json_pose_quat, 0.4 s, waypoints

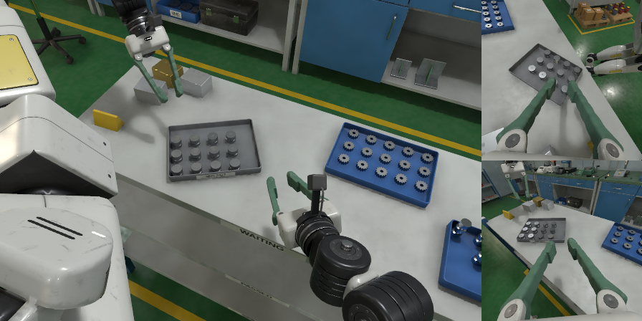R 483 249 165, 8 90 -42, 100 -5 8, 26. L 328 605 149, 17 -73 -67, -97 -23 1, 26. Camera 268 -110 767, 20 58 -79, 95 -33 0
{"right": {"position": [0.483, 0.249, 0.165], "rotation": [0.346, -0.596, -0.596, -0.413], "gripper": 0.026}, "left": {"position": [0.328, 0.605, 0.149], "rotation": [0.256, 0.716, -0.565, 0.319], "gripper": 0.026}}

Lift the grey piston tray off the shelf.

{"right": {"position": [0.497, 0.384, 0.087], "rotation": [0.330, -0.653, -0.547, -0.407]}, "left": {"position": [0.304, 0.609, 0.083], "rotation": [0.289, 0.609, -0.691, 0.258]}}
